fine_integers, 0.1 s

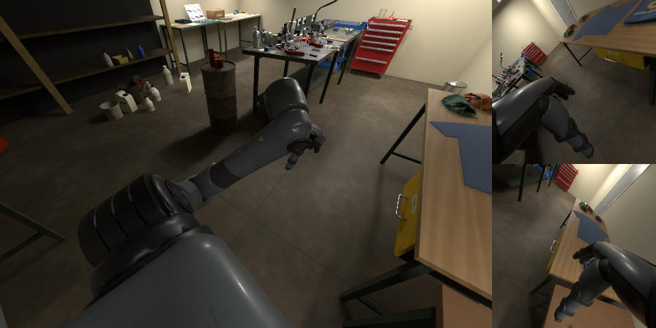R 501 -178 335, 0 0 -100, 100 0 0, 96, tips 17 -13 122, 29 106 123, 6 107 125, -18 107 121. L 475 239 271, 0 0 -100, -100 0 0, 96, tips 17 13 122, 29 -106 123, 6 -107 125, -18 -107 121. Base. Head 49 46. Camera 100 62 629, 46 52 -72, 75 -66 0
50128,-17788,33531,22197,22202,9,9600,1683,-1269,12194,2906,10595,12350,560,10699,12461,-1797,10678,12108,47537,23868,27149,-22208,22206,-44,9600,1694,1270,12194,2906,-10601,12348,560,-10694,12458,-1799,-10701,12100,0,0,0,8501,8001

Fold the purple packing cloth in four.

50398,-17930,33393,22217,22215,-3,9600,1682,-1267,12195,2905,10594,12351,560,10697,12462,-1797,10676,12109,47796,23773,27040,-22215,22213,-2,9600,1694,1269,12195,2906,-10601,12348,560,-10694,12458,-1799,-10701,12100,267,-6,-430,8497,8000
